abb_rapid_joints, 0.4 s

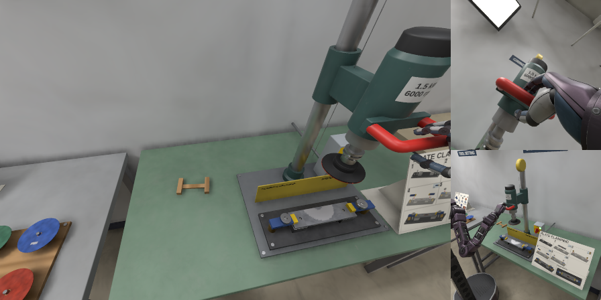R joints -28 41 70 128 109 -43 -24, 346 -388 444, 85 29 -44, 45 5 89, 36, tips 13 19 103, 20 68 105, 6 66 105, -9 36 50, -19 34 45. Torso joints 804. Base. Camera 131 -10 668, 72 -6 -69, -8 -100 0
MoveAbsJ [-27.7,41.1,70.3,127.9,109.0,-43.1,-23.9], vmax, fine, tool0;
g_MoveTo 35.7;
Set_thumb [12.7,18.7,103.2];
Set_index [20.3,68.2,105.1];
Set_middle [5.5,65.8,104.6];
Set_ring [-8.5,36.0,49.8];
Set_little [-18.5,33.8,45.0];
Set_torso [804.3];
Set_base [0.0,0.0,0.0];

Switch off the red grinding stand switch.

MoveAbsJ [-27.8,40.7,71.5,127.8,109.9,-44.1,-24.1], vmax, fine, tool0;
g_MoveTo 41.5;
Set_thumb [12.3,10.7,104.0];
Set_index [20.0,67.6,105.2];
Set_middle [5.5,67.4,104.7];
Set_ring [-8.5,33.9,55.1];
Set_little [-17.7,32.5,49.4];
Set_base [0.1,0.0,0.0];
